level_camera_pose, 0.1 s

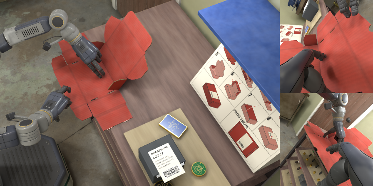R -296 1098 650, 18 91 38, 28 -42 86, 96, tips 15 -12 123, 23 106 124, 6 106 125, -10 40 66, -21 39 60. L -194 1104 842, 23 96 16, -63 2 78, 96, tips 15 12 122, 23 -107 124, 6 -107 125, -10 -40 66, -21 -39 59. Base. Camera 1878, 0 84 54, 100 0 0
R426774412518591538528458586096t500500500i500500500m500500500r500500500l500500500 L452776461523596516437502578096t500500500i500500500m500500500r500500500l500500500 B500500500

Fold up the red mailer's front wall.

R419780409524587543514453587096m501500500l501499500 L451779461521596518437499577089t504496501i501510503m501500500
